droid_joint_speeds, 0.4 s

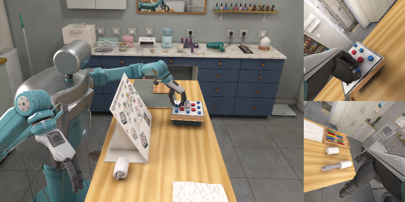R joints 145 84 -82 95 -106 105 -148, 465 -553 1073, 0 0 -100, 87 -50 0, 96, tips 15 -12 123, 21 106 124, 4 106 125. L joints 102 51 -65 102 62 -87 49, 632 264 925, 0 0 -100, -100 -4 0, 18, tips 15 -32 123, 24 -65 125, 6 -65 125. Torso joints 136. Base. Camera 836 -1047 1588, -23 87 -44, 97 26 1

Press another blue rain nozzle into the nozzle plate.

[0.00, 0.00, 0.00, 0.00, 0.00, 0.00, 0.00, 0.00, 0.000, 0.000, 0.000, 0.000, 0.000, 0.000, 0.000, 0.000, 0.000, 0.00, 0.01, 0.00, 0.03, 0.00, -0.01, 0.01, 0.76, -0.001, 0.011, 0.001, 0.000, -0.004, 0.001, 0.000, -0.005, 0.001, 0.000, 0.000, 0.000, 0.000]
